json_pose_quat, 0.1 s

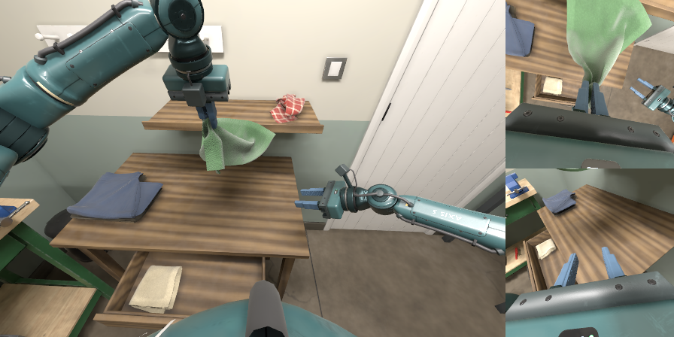R 511 -130 987, 40 78 -48, 89 -46 -1, 44. L 508 123 1239, 29 -2 -96, -2 -100 1, 6. Base. Head 3 40. Camera 114 4 1435, 76 4 -64, 5 -100 0
{"right": {"position": [0.511, -0.130, 0.987], "rotation": [0.268, -0.736, -0.445, -0.434], "gripper": 0.044}, "left": {"position": [0.508, 0.123, 1.239], "rotation": [0.006, 0.989, -0.011, 0.146], "gripper": 0.006}, "base": [0.000, 0.000, 0.000], "head": [0.052, 0.700]}

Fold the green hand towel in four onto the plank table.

{"right": {"position": [0.510, -0.130, 0.987]}, "left": {"position": [0.487, 0.125, 1.253], "rotation": [-0.001, 0.992, 0.031, 0.120], "gripper": 0.004}}
